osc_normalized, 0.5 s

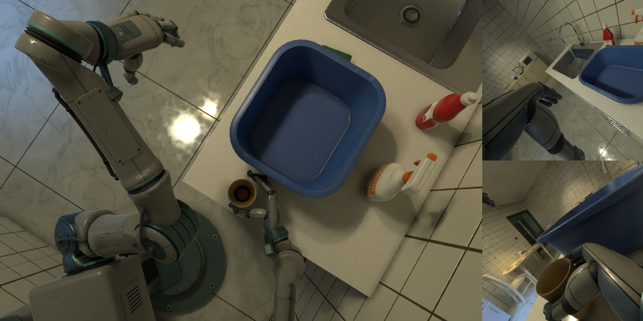R 442 205 71, -68 69 -26, 71 70 0, 82, tips 15 -1 122, 21 97 121, 4 95 123, -12 97 120, -28 97 101. L 353 479 380, 0 0 -100, -90 -43 0, 93, tips 15 10 122, 21 -103 119, 4 -105 123, -13 -106 119, -28 -102 98. Camera 437 173 1033, 3 11 -99, 96 -28 -1

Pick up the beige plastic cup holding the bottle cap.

[0.000, 0.000, 0.000, 0.000, 0.000, 0.000, -0.48, 0.001, 0.026, 0.000, 0.000, -0.016, 0.007, 0.000, -0.046, 0.000, 0.000, -0.036, 0.000, 0.000, -0.013, 0.008, 0.000, 0.000, 0.000, 0.000, 0.000, 0.000, -1.00, 0.000, 0.000, 0.000, 0.000, 0.000, 0.000, 0.000, 0.000, 0.000, 0.000, 0.000, 0.000, 0.000, 0.000, 0.000]
